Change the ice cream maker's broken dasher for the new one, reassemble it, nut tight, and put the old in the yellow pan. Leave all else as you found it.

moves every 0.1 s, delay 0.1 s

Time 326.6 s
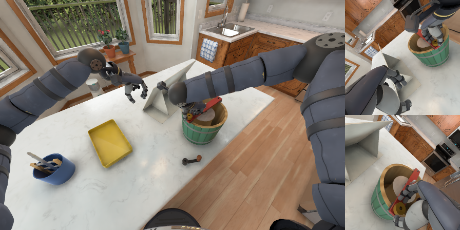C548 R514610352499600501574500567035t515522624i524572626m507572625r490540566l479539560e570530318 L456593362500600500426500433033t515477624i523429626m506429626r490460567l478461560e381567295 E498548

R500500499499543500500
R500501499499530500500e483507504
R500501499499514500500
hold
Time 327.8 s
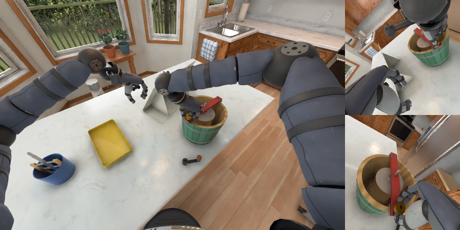C548 R514610351500600500598500518025t515526625i524565626m507566626r490540566l479539560e558535321 L456594362500600500426500433033t515477624i523429626m506429626r490460567l478461560e381567295 E498548

R499500500500498500500t500508498i499495498m500498498r500500499l500500499
R499500500500496500500t501514497i499493498m499496498r500500497l501500497
R499500499500489500500m499495498
R500499499500478500500i499492498m500494498r500500497l501501497
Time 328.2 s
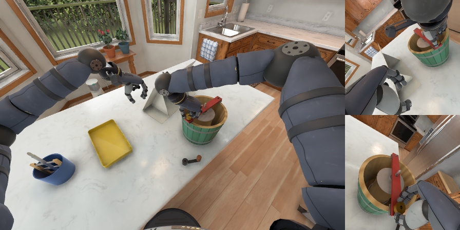C548 R513611351500600500597500524023t515528624i524565626m506566625r490540564l479539558e558535321 L456594362500600500426500433033t515477624i523429626m506429626r490460567l478461560e381567295 E498548

R501499500500467500500r500500497l501501497
R501500500500456500500t500512497m500493498e527488492
R500500500500448500500r500500497l500500498
R500499500500446500500t500514496r500500497l500500498e541490486
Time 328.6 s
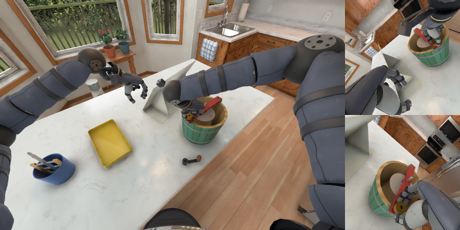C548 R514610352500600500570500571022t515528624i524564626m506565625r490540561l479540555e566532319 L456593362500600500426500433033t515477624i523429626m506429626r490460567l478461560e381567295 E498548

R500500500500446501500i498492497l500500498
R500500499500446501500e547498480
R500500499500446500500r500501498l500501498
R500500499500448500500e537501479
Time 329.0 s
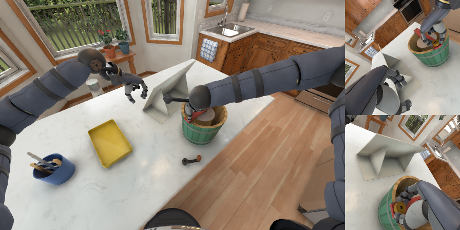C548 R513611351500600500497500600022t515528624i524565625m506565625r491540558l479540553e584529312 L456594362500600500426500433033t515477624i523429626m506429626r490460567l478461560e381567295 E498548

R500500499500453501500e525495482
R500500499500463501500i499491498r499501499l500501499
R500500500500471500500e504489493
R500500500499474500500
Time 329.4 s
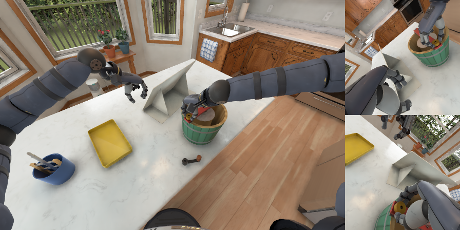C548 R513610351500600500438500578022t515528624i524565625m506565625r490541556l478541551e595528305 L456593362500600500426500433033t515477624i523429626m506429626r490460567l478461560e381567295 E498548

R500500500499475500500t501509498i499494498m500496498r500502499e504503499
R500500500500475500500e512521500
R500500500500474501500
R500500500500473501500m500496499
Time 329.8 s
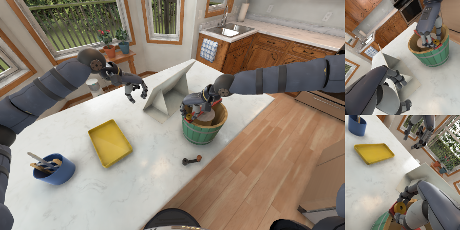C548 R513610351501600500414501550023t515527624i524564625m506565625r490543556l478542551e598529304 L456594362500600500426500433033t515477624i523429626m506429626r490460567l478461560e381567295 E498548

R500500500500472500500
R500500500500467500500
R500500500500460500500e488525513
R500500500500453500500
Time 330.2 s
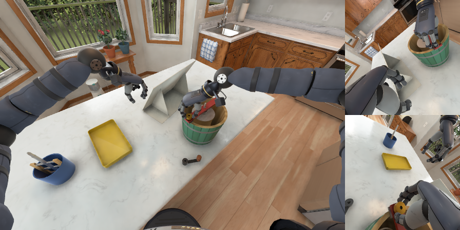C548 R514610352500600499400500507023t515527624i524564625m506565625r490543555l478542551e600542306 L456593362500600500426500433033t515477624i523429626m506429626r490460567l478461560e381567295 E498548

R500500500501448500500t501511497i499493498
R500500500500446500500t501513496i499492498m500495498e460513523
R499500500500446500500t500514496m500494498
R499500500500445500500e449503521
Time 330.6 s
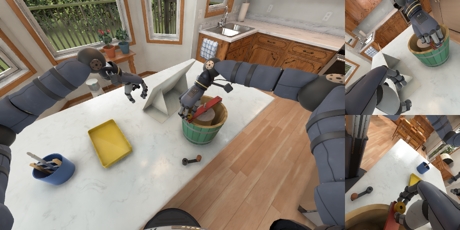C548 R513610351500600500417500444022t515528624i524565625m506565625r490543555l478542551e587550315 L456593362500600500426500433033t515477624i523429626m506429626r490460567l478461560e381567295 E498548

R500500500500445499500
R499500499501449499500e456499512
R499500499501458499500
R500500500500470499500
